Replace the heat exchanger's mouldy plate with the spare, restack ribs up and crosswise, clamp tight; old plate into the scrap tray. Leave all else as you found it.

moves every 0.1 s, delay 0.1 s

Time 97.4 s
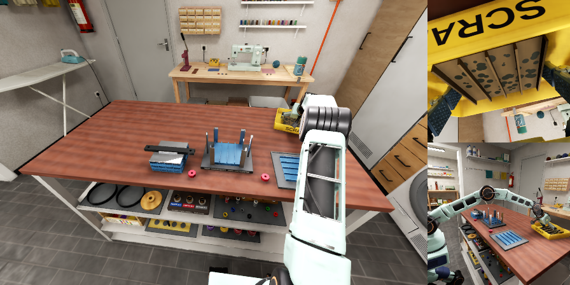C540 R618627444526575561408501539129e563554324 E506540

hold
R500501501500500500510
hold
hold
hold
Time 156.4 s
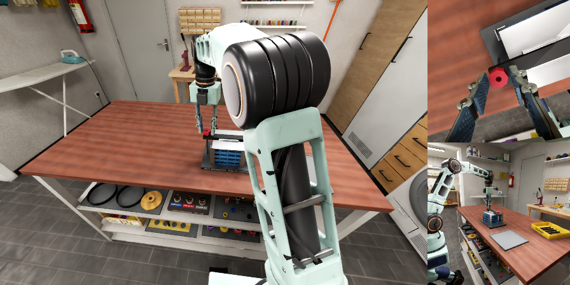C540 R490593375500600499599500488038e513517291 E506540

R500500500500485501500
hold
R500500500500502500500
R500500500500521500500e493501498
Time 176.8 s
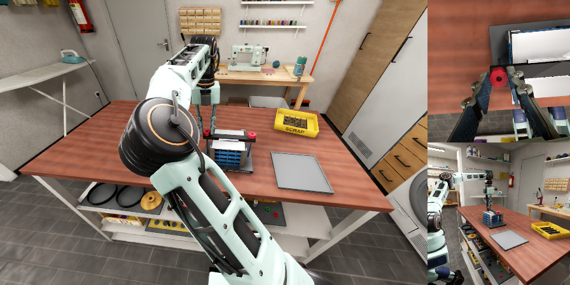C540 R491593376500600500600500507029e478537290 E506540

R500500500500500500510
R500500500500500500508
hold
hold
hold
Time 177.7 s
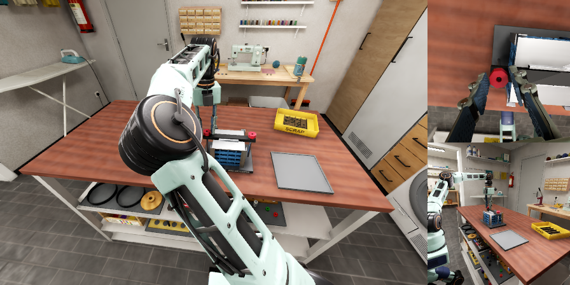C540 R490594376500600500594500533037e480535290 E506540

R501500500500444500500
R500499500500444500500
R500499501500444501500
R500499500500444501500e512490499
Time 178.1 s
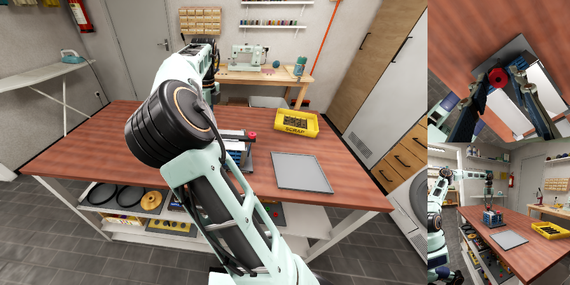C540 R490594376500600499528501596037e487528289 E506540

R500500500500445500500
R500500500501444500500
R500499500500444500500
R500499500500444500500e512494500
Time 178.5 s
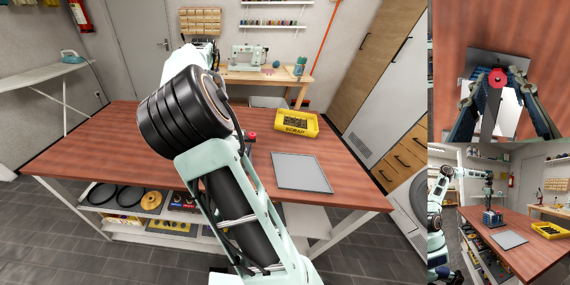C540 R491594376500600499456501590037e491525288 E506540

R500500500500444500500
R500500499500445500500
R501499500500444500500
R500500500500444500500e511495500
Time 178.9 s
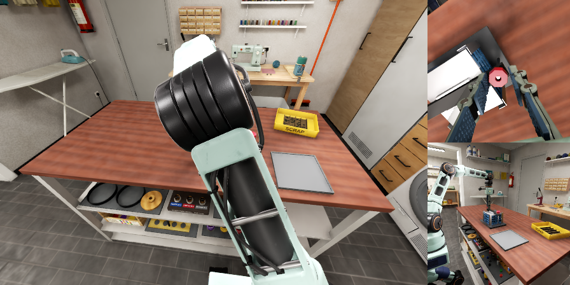C540 R490594376500600499404501527037e497522289 E506540

R500500500500444500500
R500499500500445500500
R500499501500445501500
R500500500500445501500e508497501
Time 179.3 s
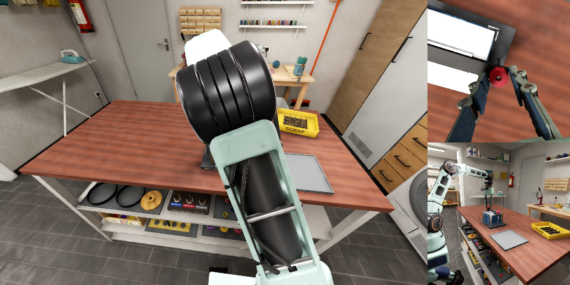C540 R491593376500600499422500438037e503520289 E506540

R500500500500443500500
R499499499500444500500
R500499500501444500500
R501500500501444500500
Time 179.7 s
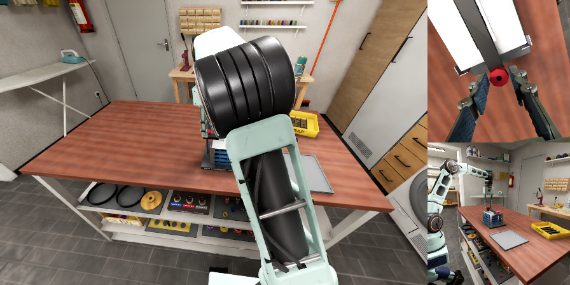C540 R490593376500600499495499400037e508518290 E506540

R500500500500444500500
R500500500500444500483e506499502
R500500500500459500500
R499500500500481500500
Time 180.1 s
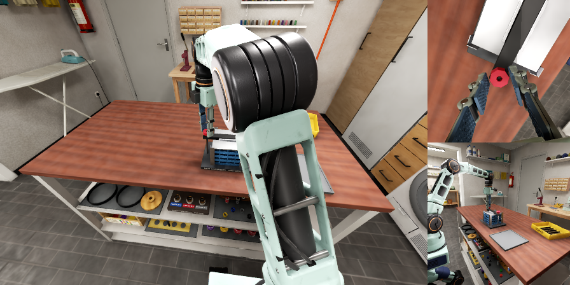C540 R491593376500600500564500423035e510518290 E506540

hold
hold
hold
R499502500500506500500
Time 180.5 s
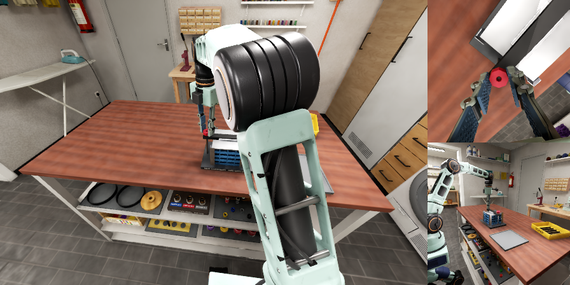C540 R490593376500600499576500435030e511518291 E506540

R499504501500514500500
R499504501500524500500
R499504501500534500500
R499504501500538500500
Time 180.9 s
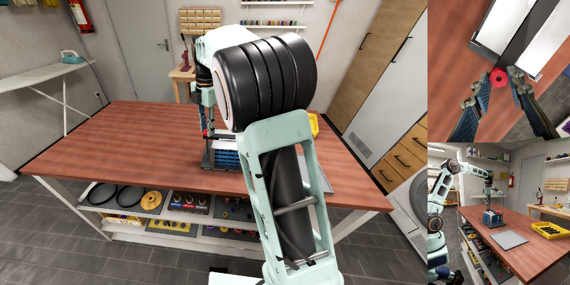C540 R490593376500600500562500421030e510518291 E506540

R499504501500538500500
R499504501500539500500
R499504501500539500500e490502498
R499504501500539500500
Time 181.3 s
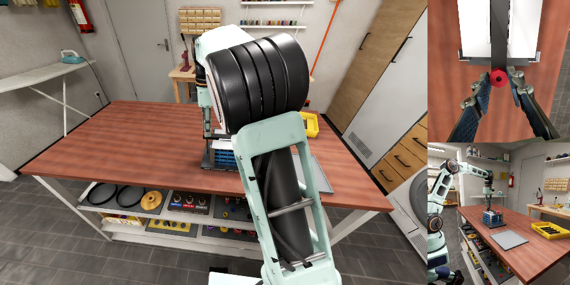C540 R491593376500600500510500401030e508518290 E506540

R499504501500539500500
R499504501500539500500
R499504501500538500500
R499504502500538500500
